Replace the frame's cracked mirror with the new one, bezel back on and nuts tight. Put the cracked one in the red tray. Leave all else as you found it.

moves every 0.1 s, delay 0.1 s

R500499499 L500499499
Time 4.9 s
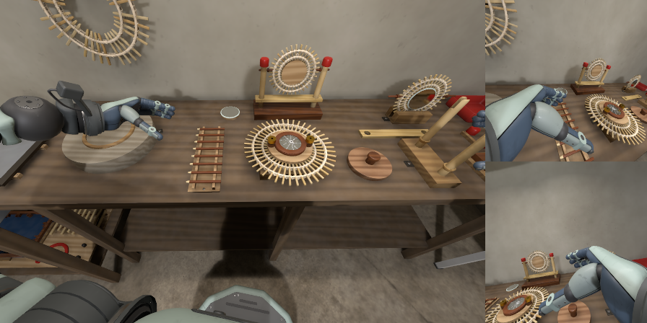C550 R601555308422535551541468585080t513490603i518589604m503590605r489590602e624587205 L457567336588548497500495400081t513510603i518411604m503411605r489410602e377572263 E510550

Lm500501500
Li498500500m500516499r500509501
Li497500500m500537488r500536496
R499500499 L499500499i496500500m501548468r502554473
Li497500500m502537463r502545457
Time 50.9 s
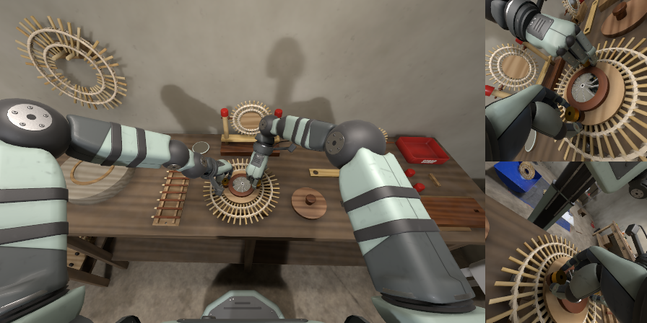C550 R514641343501600500443501418018t513518604i513560605m505537557r492534551e550561307 L485642346499600499433499425020t512483605i513439605m505463561r492466555e426545300 E500550

R501499500501557501500m500500504e547480491 L501499500500557499500m500500501
R501499500501557500500m500500503r500500502 L501499499501557499500
R501499499501557500500i499501500m500500502 L502500497500557499500t501498500m500500501
R500499499501557501500t499503500i499497500r500500501 L501500497500557499500t501495500i500503500
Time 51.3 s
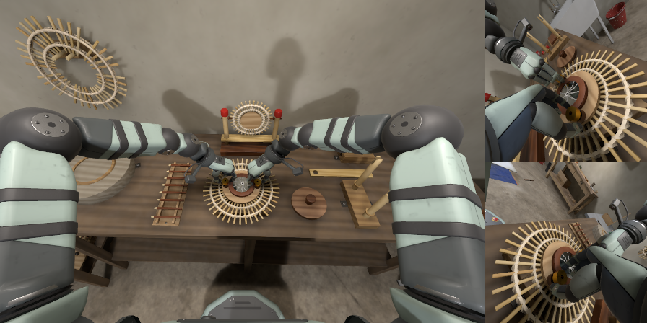C550 R514641343501600500401501487018t513518604i513561605m505536561r492534555e568550303 L485641347500600500400500498020t512483605i513439605m505463562r492466555e426550302 E500550

R499499499501557501500t499504500 L500500497500558499500t500494500i500504500
R500499499500556500500i500496500e507493495 L500500497500557499500t500494500i500504500
R500499499500557500500t500503500i500496500 L500500497500557500500t500498500i500504500
R501499500501555500500t500503500i500496500 L500499497500554500500t500500499i500504500
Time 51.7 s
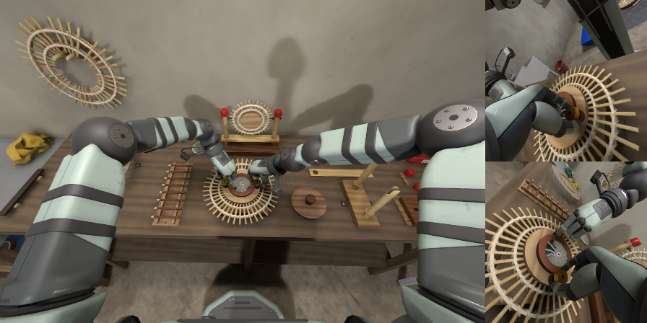C550 R514641343501600499424501565013t512521604i512558605m505536562r492534555e576545299 L485642346501600501433500574013t513478605i513442605m505463562r492466555e443558307 E500550

R501499500501551500500i500501500 L499499497500551500500t500496499i500502500
R501499500501542500500t500498501i500499500 L499499496500541500500t501491498i501506499m500500498r500500498
R500499500501524500500t500502500i501494499r500500499 L500499496500523500500t501487497i502511497m500500497
R500499499500500500500t501507499i502489498m500500497r500500497 L500499496499499500500r500500497
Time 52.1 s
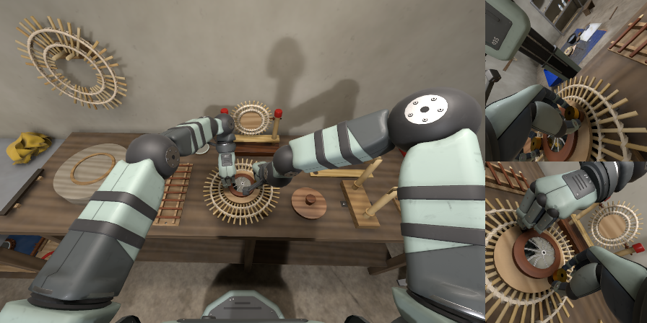C550 R514641343500600500479500598013t512522604i512559605m505536562r492534555e564542300 L486642346500600501492500600011t513477605i513444605m505463561r492466554e460568308 E500550

R500500498500474499500t501509497i502489497 L500499497500473501500m500500497
R500500498500457499500t500504499i500494499e540509496 L499499497500456501500t500486496i501510497r500500498
R499499497500448500500t500504499i501493498m500500497r500500498 L499498498500447501500t502486496i501510497m500500497r500500498
R499499498499443501500t500505499i501491498r500500498 L500498498500443501500t503487497i501509498r500500498
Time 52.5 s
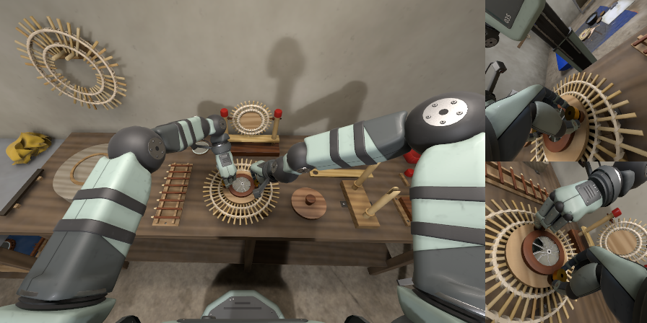C551 R514641343501600500435501576010t513524604i513557605m505537559r492534552e574544299 L485642345500600500444499583010t511477604i513446605m505463558r492466551e449561308 E500550

R499499498500442501500t500507498i501490497m500500497r500500498 L500498498500442500500t504485496i501510497m500500497r500500498
R499499497500442500500t500509498i501489497m500500497r500500498 L499498498500442500500r500500498e450482489
R499499497500442500500t501511497i502489497r500500498 L500498498500442500500t504485496m500500498r500499498
R500499497500442500500t501510498i502491498m500500498r500501498 L500498498500443500500i501509497m500500498
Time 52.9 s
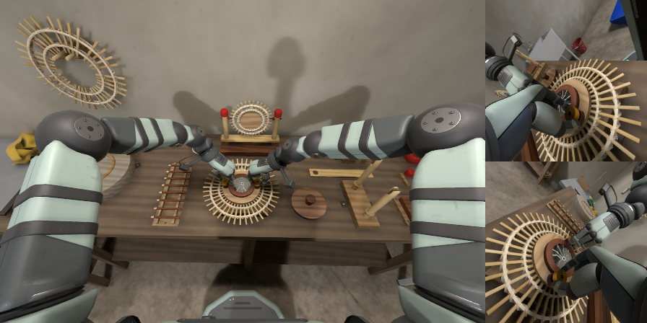C551 R514641343501600500400501502010t512523604i513555605m505537555r492534550e573549301 L485642346499600500401499514010t511477605i513446605m505463555r492466549e430552303 E500550

R500499497500442500500t501512497i502490498m500501498r500501498 L500498498500442500500
R500499497499443500500i501490497 L500498498500442500500t505485496m500499498r500499499
R500499497499443500500r500501499 L500498498500442501500
R500500497499443500500i501491497r500501499 L500498499500443501500
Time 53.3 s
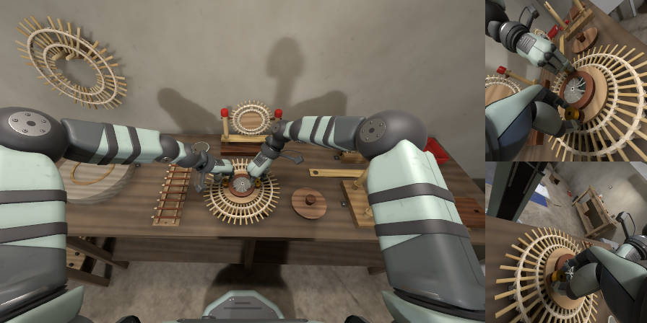C550 R514641343500600500432500427011t513522604i513554605m505538553r492535548e556557306 L485642346499600499423499436010t512476604i513445605m506462553r492464548e423547299 E500550

R500499497500445499500 L501498499501444500500
R500499497500449499500t500509497i501493498 L501498499502448500500t503489497i501508498e539496509
R500499497500466500500t500504499i501497499 L501497499502466500500t501496499i501503499
R500499497500485500500t499500500i500501500 L502497500501485500500t499500500i500499500
